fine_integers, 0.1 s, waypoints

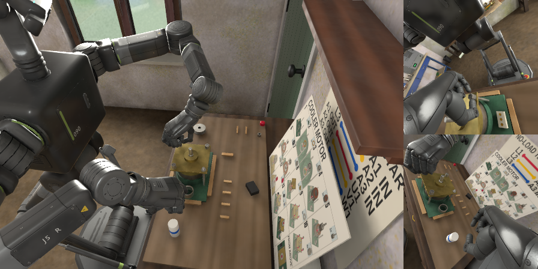R 395 -215 164, -1 0 -100, 82 58 -1, 9, tips 17 30 106, 18 65 108, 6 43 74, -10 40 66, -21 39 59. L 361 46 103, 5 -11 -99, 91 41 0, 9, tips 18 -29 107, 18 -64 108, 7 -43 72, -10 -41 61, -22 -40 55. Base. Camera 546 -530 744, -13 70 -70, 99 15 -3
39471,-21511,16364,-14458,-27857,78,894,1693,2997,10614,1778,6456,10812,617,4326,7402,-971,4037,6554,-2148,3898,5915,36120,4622,10346,16455,25560,-1038,897,1793,-2935,10684,1817,-6373,10801,654,-4291,7213,-1021,-4113,6133,-2207,-3974,5538,0,0,0

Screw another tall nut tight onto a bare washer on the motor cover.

39448,-21472,16382,-14462,-27866,90,993,1695,2989,10616,1844,6521,10811,616,4330,7355,-973,4040,6542,-2101,3902,5882,36250,4803,10404,6138,29560,-359,1018,1790,-2936,10686,1814,-6380,10797,573,-4350,7365,-1021,-4013,6633,-2100,-3888,5862,31,8,1
